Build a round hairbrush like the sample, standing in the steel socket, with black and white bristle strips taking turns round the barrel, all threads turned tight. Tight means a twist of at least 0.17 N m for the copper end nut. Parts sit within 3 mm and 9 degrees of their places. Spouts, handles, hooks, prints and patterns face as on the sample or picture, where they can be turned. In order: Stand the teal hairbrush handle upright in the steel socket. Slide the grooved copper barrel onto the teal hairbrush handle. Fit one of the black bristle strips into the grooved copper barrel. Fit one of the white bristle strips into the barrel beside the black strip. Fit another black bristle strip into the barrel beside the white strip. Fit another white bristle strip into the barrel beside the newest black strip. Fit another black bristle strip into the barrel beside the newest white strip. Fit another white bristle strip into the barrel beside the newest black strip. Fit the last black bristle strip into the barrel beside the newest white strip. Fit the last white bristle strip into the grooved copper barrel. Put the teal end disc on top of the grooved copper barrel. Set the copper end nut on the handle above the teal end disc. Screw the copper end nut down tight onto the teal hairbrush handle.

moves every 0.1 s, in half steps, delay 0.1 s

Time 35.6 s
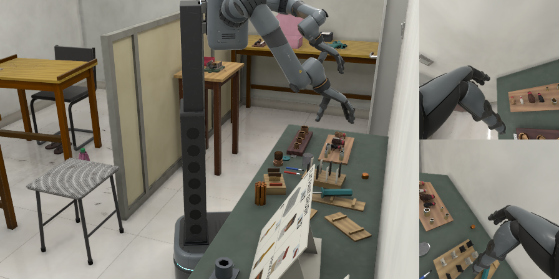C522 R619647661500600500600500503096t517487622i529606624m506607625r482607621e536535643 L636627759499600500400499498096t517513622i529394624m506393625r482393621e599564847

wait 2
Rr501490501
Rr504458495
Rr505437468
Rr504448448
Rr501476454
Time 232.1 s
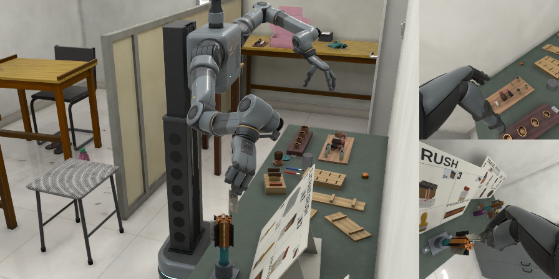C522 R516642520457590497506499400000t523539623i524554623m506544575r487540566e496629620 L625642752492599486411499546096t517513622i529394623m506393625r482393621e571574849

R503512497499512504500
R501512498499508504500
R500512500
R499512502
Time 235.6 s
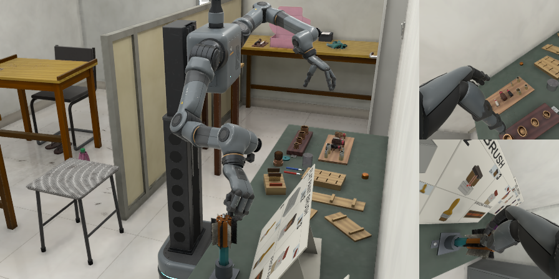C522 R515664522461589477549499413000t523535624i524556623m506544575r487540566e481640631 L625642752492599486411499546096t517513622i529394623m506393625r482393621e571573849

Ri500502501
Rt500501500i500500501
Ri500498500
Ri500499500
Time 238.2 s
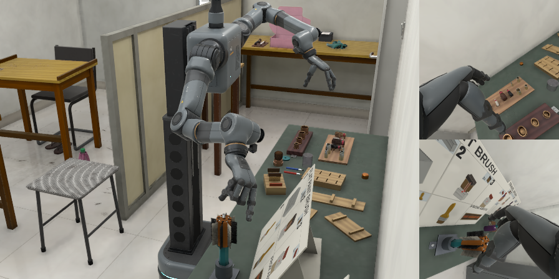C522 R517656523461589477549499413071t517487622i529605624m506544575r487540566e482638629 L625642752492599486411499546096t517513622i529394623m506393625r482393621e571573849

hold
R505492512499494502500t500505501i499495501
R509484526501490504500t500511502i499490501
R517474547500484506500t500512502i499489501
R524464566501476509500t500512499i499488497
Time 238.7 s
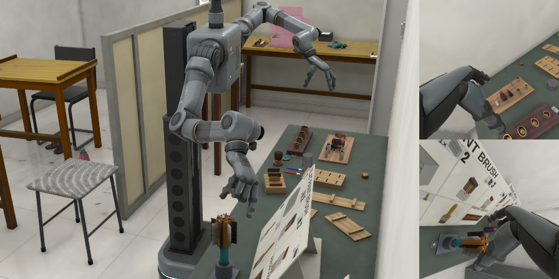C522 R518654527461589475553500415060t517494623i528597625m506544575r487540566e479639631 L625642752492599486411499546096t517513622i529394623m506393625r482393621e571573849

R532458581503472511500t500511493i499488492
R536456588503472511500t500511489i499488487
R540460589505472510500t500511488i499492490
R544462589506474508500t500503499i500498500m500500499
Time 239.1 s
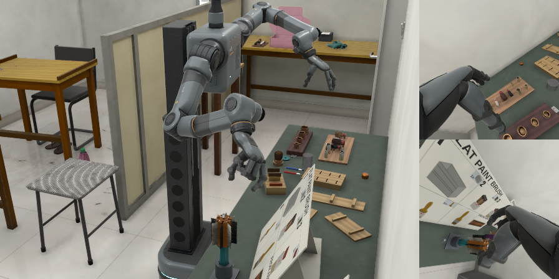C522 R526645545460586467570506429036t517510616i527581615m506544575r487540566e473641635 L625642752492599486411499546096t517513622i529394623m506393625r482393621e571573849

R549464588506476506500t500500498i500500498e494496500
R551470587509478505500t500500498i500501499e499496496
R555474588510482503500t500503498i500497497m500500499
R559480587508484500500t500501497i500499497m500500501
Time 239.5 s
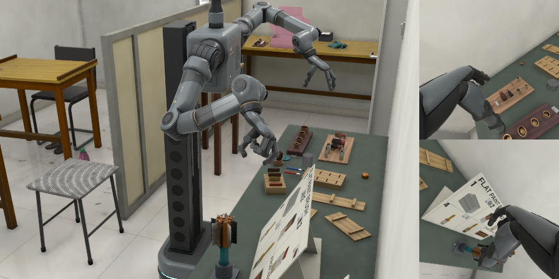C522 R536638564462585464581512442033t517512612i527580612m506544574r487540566e473640635 L625642752492599486411499546096t517513622i529394623m506393625r482393621e571574849

R560488585509488499500t501500500i500499500m500500501
R560494583511490499500t500502500i500498500m500500499r500500499
R551498572509492499500t500499500i500501500m500500499r500500501
R543502559507496496500t500502499i500498498r500500499
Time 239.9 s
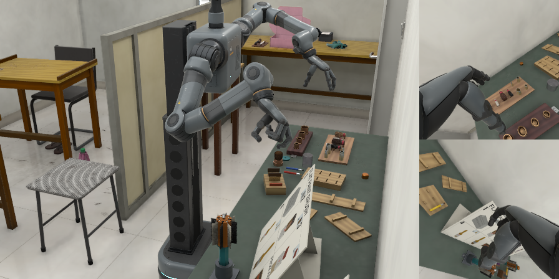C522 R549635582466588466586515451030t517514611i527577612m506544574r487540566e479642633 L625642752492599486411499546096t517513622i529394623m506393625r482393621e571573849

R541506558507498496500t500504499i500496498m500500497r500500497
R545510566507498496500t500506499i499494498r500500497
R550514576507498496500t500499499i500501499m500500502r500500501
R554518583507498496500t500497498i500504500m500500503r500500503
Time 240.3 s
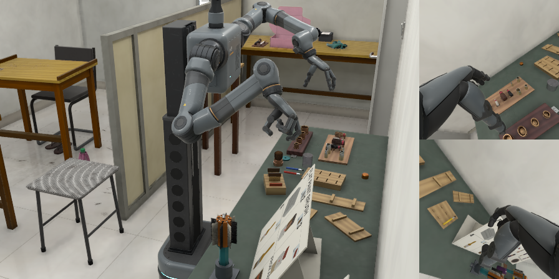C522 R558637594468590469587515453025t517517610i526574610m506544572r487540564e483643634 L625642752492599486411499546096t517513622i529394623m506393625r482393621e571573849

R553522587507500496500
R551526587508500494500i500502500
R547528587508498494500
R542530590507498496500
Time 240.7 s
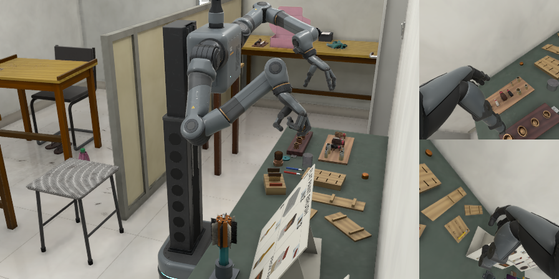C522 R571643616472593474588514455030t517515608i527578609m506544575r487540567e492647636 L625642752492599486411499546096t517513622i529394623m506393625r482393621e571573849

R539530591506498495500
R536530586
R522518553502498499500
R506506514502500499500
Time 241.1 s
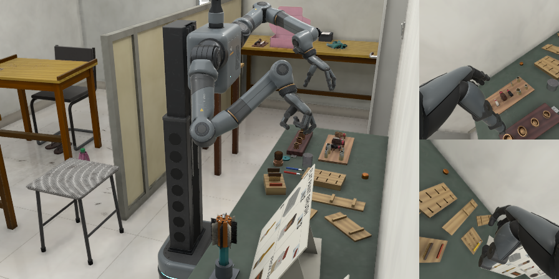C522 R579649635475594476589513456030t517514608i527578609m506544575r487540567e498650638 L625642752492599486411499546096t517513622i529394623m506393625r482393621e571573849

R498502499
hold
hold
hold
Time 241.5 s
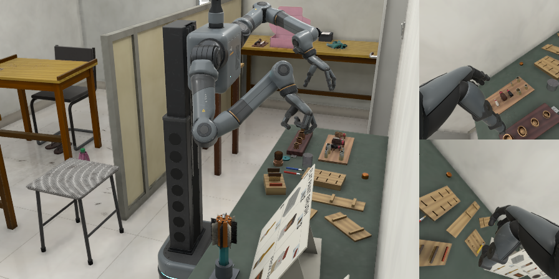C522 R579649635475594478589513456030t517514608i527578609m506544575r487540567e498650639 L625642752492599486411499546096t517513622i529394623m506393625r482393621e571573849

R514514542502498499500e510502503
R526530581505496497500e524510511
R528536594503494497500e527516521
R525536595503492497500e526516525
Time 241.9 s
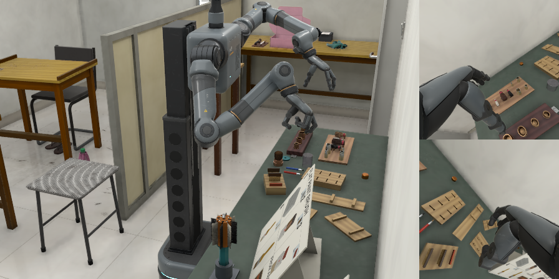C522 R583654646477595479590513458030t517514608i527578609m506544575r487540567e501652641 L625642752492599486411499546096t517513622i529394623m506393625r482393621e571574849

R522536599506492495500e523516526
R519536596506492495500e520516529
R515538595506490495500e516516530
R511540595508488494500e510514528
